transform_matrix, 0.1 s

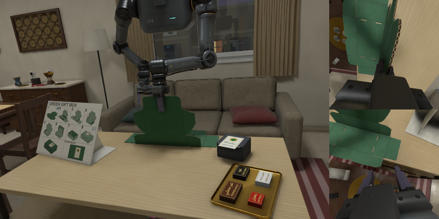R 138 -155 161, 57 15 -81, 41 -90 13, 60. L 396 53 211, 0 0 -100, 100 0 0, 7. Base. Camera 1462 448 545, -90 -32 -29, -31 95 -10
right matrix: 0.711 0.411 0.571 0.138 0.404 -0.903 0.146 -0.155 0.576 0.127 -0.808 0.161; gripper: 0.060
left matrix: 0.005 1.000 -0.001 0.396 1.000 -0.005 0.001 0.053 0.001 -0.001 -1.000 0.211; gripper: 0.007
base: 0.000 0.000 0.000

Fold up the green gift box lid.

right matrix: 0.692 0.428 0.582 0.138 0.429 -0.892 0.146 -0.151 0.581 0.149 -0.800 0.159; gripper: 0.088
left matrix: 0.005 1.000 0.002 0.396 1.000 -0.005 -0.005 0.053 -0.005 0.002 -1.000 0.211; gripper: 0.047
